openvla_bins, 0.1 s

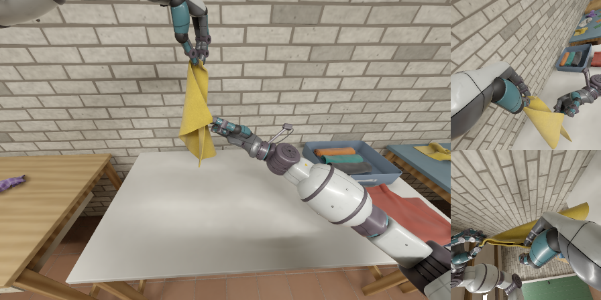R -34 -89 494, -75 -34 -56, -53 -20 83, 12, tips 22 36 154, 23 81 155, 9 54 93. L -79 -248 434, 8 71 70, -58 61 -55, 0, tips 21 -54 150, 30 -70 154, 6 -68 152. Base. Head 0 38. Camera 1503, 0 -79 -62

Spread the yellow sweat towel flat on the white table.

128 128 128 128 128 128 25 128 128 128 128 128 128 128 128 128 128 128 128 128 128 128 0 128 128 128 128 128 128 128 128 128 128 128 128 128 128
